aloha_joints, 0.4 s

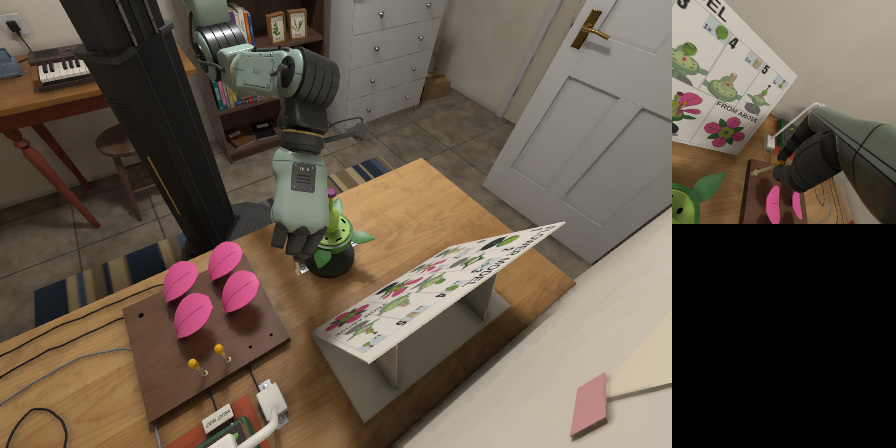R joints 41 21 88 -29 -79 23, 481 -477 1038, -21 -12 -97, 34 -94 5, 0, tips 19 43 148, 22 69 150, 8 54 76, -13 52 68. Torso joints 829. Base. Camera 591 -754 1470, -10 62 -78, 98 21 4
[0.713, 0.372, 1.540, -0.514, -1.386, 0.393, 0.00, 0.019, 0.043, 0.148, 0.022, 0.069, 0.150, 0.008, 0.054, 0.076, -0.013, 0.052, 0.068, 0.829, 0.000, 0.000, 0.000]

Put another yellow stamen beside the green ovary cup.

[0.560, 0.355, 1.688, -0.522, -1.531, 0.362, 0.00, 0.021, 0.058, 0.144, 0.024, 0.053, 0.145, 0.008, 0.053, 0.076, -0.013, 0.051, 0.068, 0.829, 0.000, 0.000, 0.000]
